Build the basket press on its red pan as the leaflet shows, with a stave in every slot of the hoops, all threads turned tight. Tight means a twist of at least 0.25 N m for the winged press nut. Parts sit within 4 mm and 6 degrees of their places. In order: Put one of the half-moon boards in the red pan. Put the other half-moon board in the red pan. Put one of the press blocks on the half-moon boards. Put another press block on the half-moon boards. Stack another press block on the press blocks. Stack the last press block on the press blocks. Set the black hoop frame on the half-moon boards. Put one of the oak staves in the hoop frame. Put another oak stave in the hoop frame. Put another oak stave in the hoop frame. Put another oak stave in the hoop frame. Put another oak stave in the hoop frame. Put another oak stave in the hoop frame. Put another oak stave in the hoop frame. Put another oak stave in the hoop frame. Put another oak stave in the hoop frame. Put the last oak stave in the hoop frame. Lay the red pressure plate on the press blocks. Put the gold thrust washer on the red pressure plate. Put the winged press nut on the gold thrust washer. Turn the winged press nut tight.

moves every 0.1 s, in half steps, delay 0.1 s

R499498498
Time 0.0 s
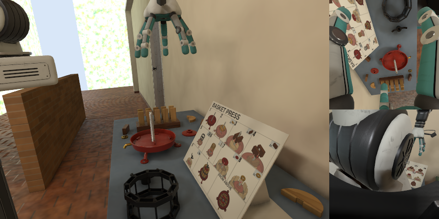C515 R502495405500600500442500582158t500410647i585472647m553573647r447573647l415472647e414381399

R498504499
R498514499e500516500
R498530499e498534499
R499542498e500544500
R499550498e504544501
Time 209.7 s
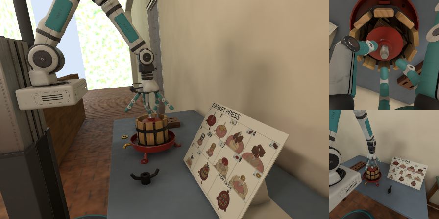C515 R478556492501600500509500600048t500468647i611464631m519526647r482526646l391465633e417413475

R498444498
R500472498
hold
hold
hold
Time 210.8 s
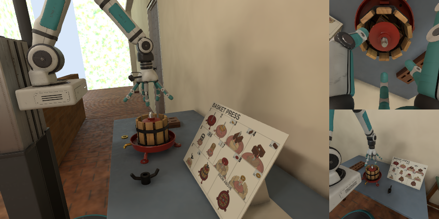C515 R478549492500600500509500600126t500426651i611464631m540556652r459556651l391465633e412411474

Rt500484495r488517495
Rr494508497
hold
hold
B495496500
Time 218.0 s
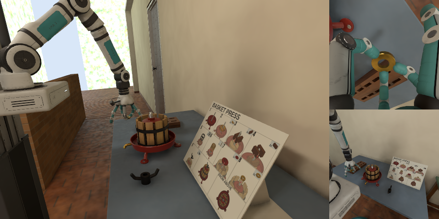C515 R442579536500600501496499600035t500474632i589471645m514520631r485520631l407470643e405431494

R583426454500506500500
R585440442498506500500
R582452429498508500500
R579460418500508500500
R571466408500508500500
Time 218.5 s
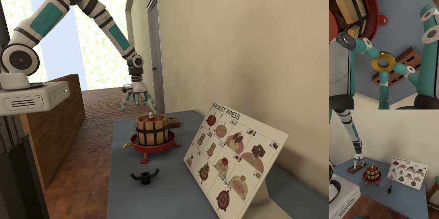C515 R467563517499600501503499600035t500474632i589471645m514520631r485520631l410471645e410425479

R562470402498508500500
R550474399498508500500
R538484406498506500500
R523506429498504500500
R510518457
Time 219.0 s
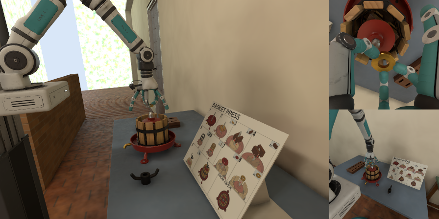C515 R478561494499600500509500600035t500474632i589471645m514520631r485520631l410471645e414423467

R502512482
hold
hold
hold
R498508500
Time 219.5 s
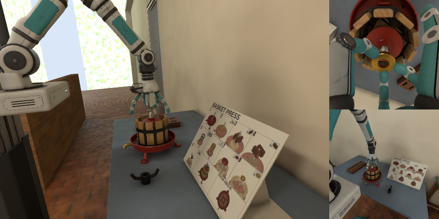C515 R478562493499600499509501600035t500474632i589471645m514520631r485520631l410471645e415424466

R498522500
R498530500
R499534498
R499530498t500509495r505495497l501500500
R499522498
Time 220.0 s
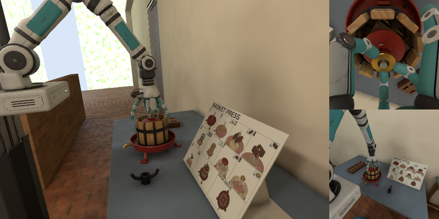C515 R478570493499600499509501600035t500474632i589471645m514520631r485520631l410471645e419428468

R499510498
hold
hold
R499500498t500506496m497495497r504496497
Rt500502499m499498499r502498499
Rt500499500m500501500r499500500
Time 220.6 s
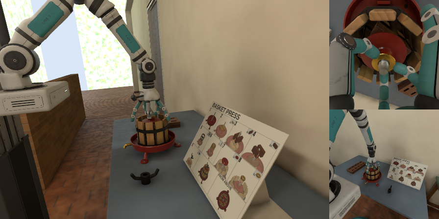C515 R478572493499600499509501600035t500474632i589471645m514521632r485520632l411471645e420429469

Rr499501500
Rt500499500m500501500
Rm501501500r500501500
Rt500497500i502499499m502502500r498503500l498500499
Rt500493503i509497495m505506503r496507503l491497496
Rt500492504i515495491m505506505r495507505l487496493
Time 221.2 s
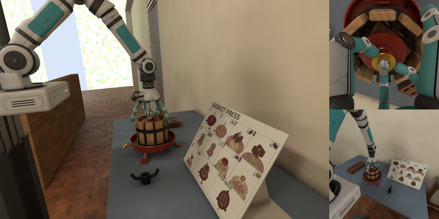C515 R478572493499600499509501600043t500470633i591470644m517524633r483523633l409470644e420429469

Rt500495504i516495490l484495490
Ri515495490l487496491
R499496498m501500500r499500500l489496491
R499474498i506498494m500500499r500500499l492498494
R497446495t500500499i504499497l495498496
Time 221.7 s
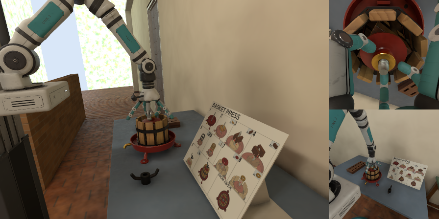C515 R478571493499600499509501600054t500465637i610464632m521528637r479528637l391465633e419428468

R497426479502498499500
R495424458502496500500
R495464427500492500500
R494514402500488500500l499500499
R494540392500486500500
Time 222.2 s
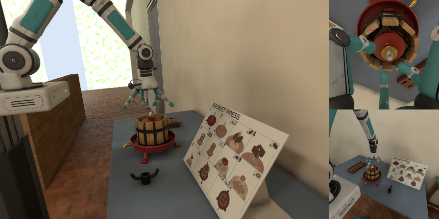C515 R477557481500600500504500600054t500465636i613464629m520528636r479528636l389464631e412420459

R494546392498486500500
R493546391498486500500l498499498
R493548391500486500500
R492548393500486500500
R492548393498486500500l499500499
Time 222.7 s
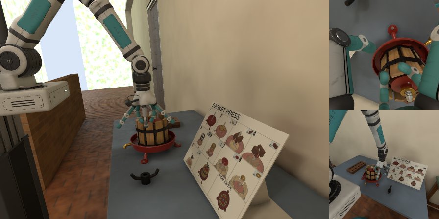C515 R476572448499600501489499599054t500465636i613464629m520528636r479528636l388463629e420424446

R493554398498486500500
R494564404499488498500
R494576421499490498500
R496584439498492500500l498499498
R496574464
